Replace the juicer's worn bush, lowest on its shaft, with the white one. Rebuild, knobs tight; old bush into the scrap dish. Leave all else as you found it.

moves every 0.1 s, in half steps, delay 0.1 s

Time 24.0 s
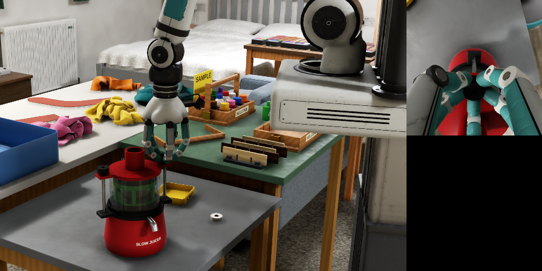C519 R481632592500600500475500403021t500482646i517494645m511515646r489515646l482494645e517474580

R502498500500392500500
R502498500500392500500
R502498500500392500500
R502498500500394500500
R502498500500424500500
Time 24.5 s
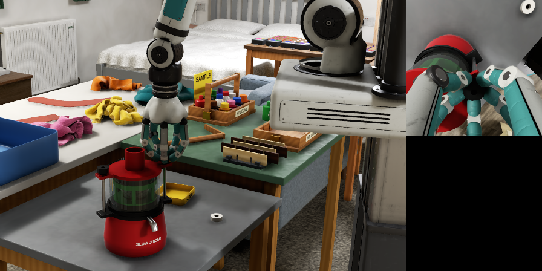C519 R481632592500600500568500426021t500482646i517494646m511515646r489515646l482494645e517475580

R502498500500466500500
hold
hold
Rt500514493i483505490m489484489r510485490l517505490
R502498500498502500500t500503499i496501498m497496498r503496498l504501498
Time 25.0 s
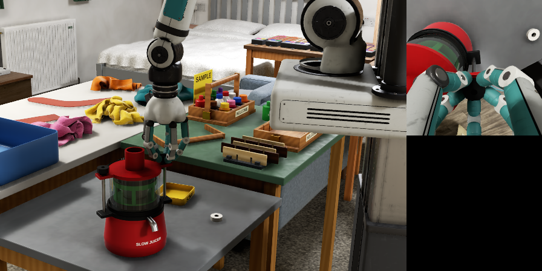C519 R481632592500600501588500453021t500482646i517494646m511515646r489515646l482494645e517474580

Rt500499500i501500500m500501500r499500500l500499500
R502498502500502500500r499500500l500499500
R504498502500502500500t500500499m500500499r499500499l500500499
R504500502500506500500t500500499i500500499m500500499l500500499
R504500502500514500500t500497499i503499499m502503499r498502499l497499499
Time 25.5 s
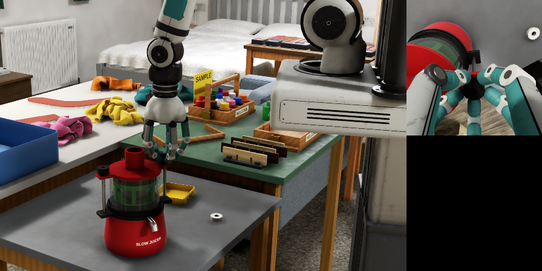C519 R481631592500600500588500452026t500479647i519493646m512516646r487517646l480493646e517474580

R504498502500528500500t500496500i504499500m502503500r498503500
R504498502500560500500t500497500i503499500l497499500
R504498502500590500500l499499501
R502498500500604500500i501500501m501501501
R502498500500608502500i501500501l500500501
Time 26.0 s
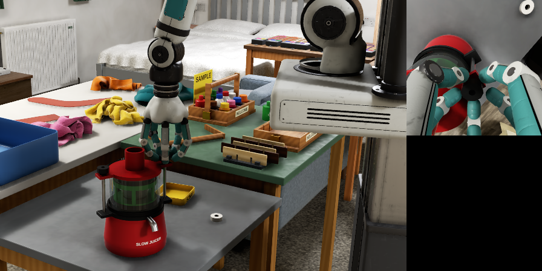C519 R481631592500600500552500415032t500476646i522492645m514519646r485520646l476492646e518474580

R502498500500608502500
R502500502500608500500t500499500i501500500m500501500
R500500502500608500500r500501501
R502498502500608500500l499500500
R502498500500608500500
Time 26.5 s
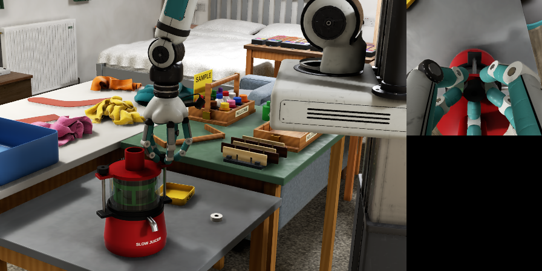C519 R481632592500600500457500410034t500475646i524492646m515520646r485520646l476492647e517474580

R502498500500608500500
R502498500500606500500
R502498502498606500500
R502498502498608500500
R502500502500608500500
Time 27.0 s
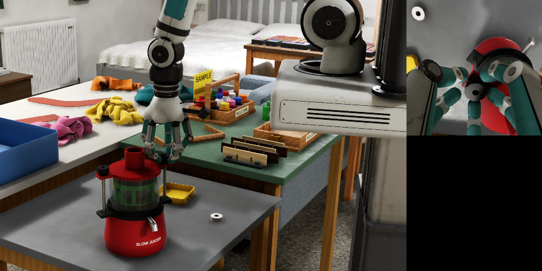C519 R481631592500600500401500485035t500475646i524492646m515521646r485521647l476492647e518474580

R502500500500608500500
R502498500500608500500
R502498500500608500500
R502498502500608500500
R502498502500608502500
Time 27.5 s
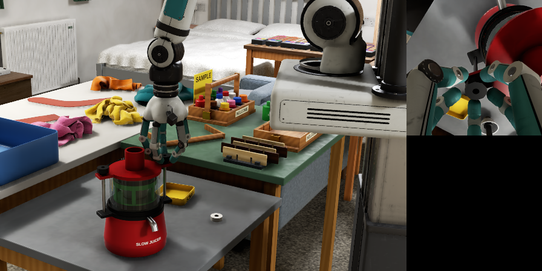C519 R481631592500600500433500575035t500475646i524492646m515521646r485521647l476492647e517474580

R502498500500608502500
R504500500500608500500
R502500500500606500500
R502498502500606500500
R502498502500608500500
